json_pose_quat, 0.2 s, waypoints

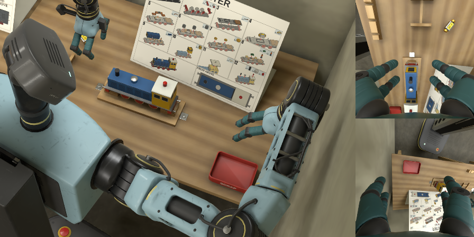R 329 -418 323, 4 23 -97, -33 92 20, 112, tips 19 -66 131, 19 66 131, -19 66 131, -19 -66 131. L 428 150 171, 0 0 -100, 98 18 0, 61, tips 19 39 122, 19 -38 122, -19 -38 122, -19 39 122. Base. Camera -388 -540 1459, 48 24 -84, 52 -85 6
{"right": {"position": [0.329, -0.418, 0.323], "rotation": [0.037, -0.166, 0.979, 0.111], "gripper": 0.112, "thumb": [0.019, -0.066, 0.131], "index": [0.019, 0.066, 0.131], "middle": [-0.019, 0.066, 0.131], "ring": [-0.019, -0.066, 0.131]}, "left": {"position": [0.428, 0.150, 0.171], "rotation": [0.001, -0.639, -0.769, 0.001], "gripper": 0.061, "thumb": [0.019, 0.039, 0.122], "index": [0.019, -0.038, 0.122], "middle": [-0.019, -0.038, 0.122], "ring": [-0.019, 0.039, 0.122]}, "base": [0.000, 0.000, 0.000]}

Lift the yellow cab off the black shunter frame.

{"right": {"position": [0.352, -0.378, 0.296], "rotation": [0.090, -0.360, 0.909, 0.192]}, "left": {"position": [0.429, 0.150, 0.171], "index": [0.019, -0.039, 0.122], "middle": [-0.019, -0.039, 0.122]}}
